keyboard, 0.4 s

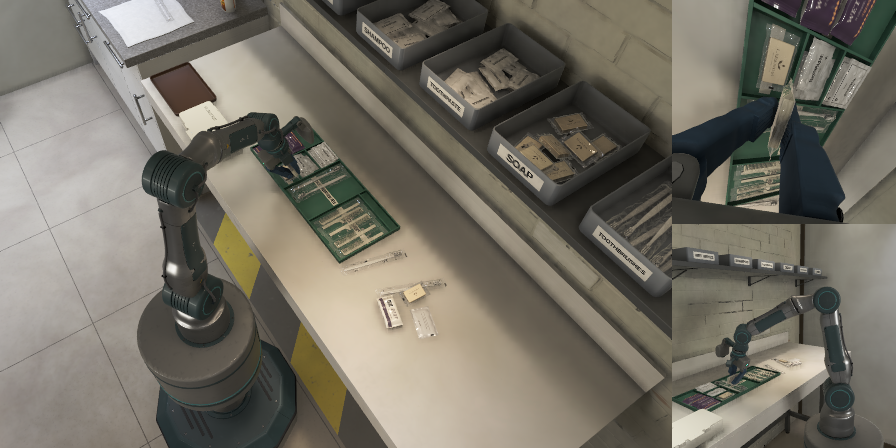R -126 1356 1173, 29 94 18, 78 -35 52, 9. Base. Camera 1422, 0 81 58, 100 0 0

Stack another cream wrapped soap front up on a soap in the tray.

> a13 f26 w38 x9
